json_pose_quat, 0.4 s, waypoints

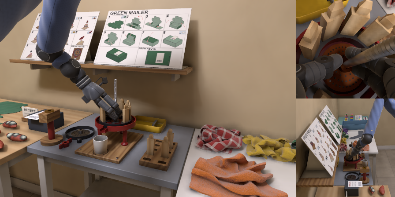R 708 -7 115, 47 -44 -77, -37 -89 28, 8, tips 0 -16 175, 15 8 174, -15 20 178. Base. Camera 141 -580 395, 79 56 -24, 59 -81 3
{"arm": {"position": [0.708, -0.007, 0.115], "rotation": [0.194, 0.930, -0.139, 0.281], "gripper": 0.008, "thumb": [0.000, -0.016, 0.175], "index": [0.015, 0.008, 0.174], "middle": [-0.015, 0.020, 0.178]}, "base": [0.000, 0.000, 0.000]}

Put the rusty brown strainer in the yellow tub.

{"arm": {"position": [0.709, -0.008, 0.131], "rotation": [0.194, 0.930, -0.139, 0.280], "gripper": 0.000, "thumb": [0.000, -0.004, 0.170], "index": [0.015, 0.007, 0.174], "middle": [-0.015, 0.003, 0.172]}, "base": [0.000, 0.001, 0.000]}
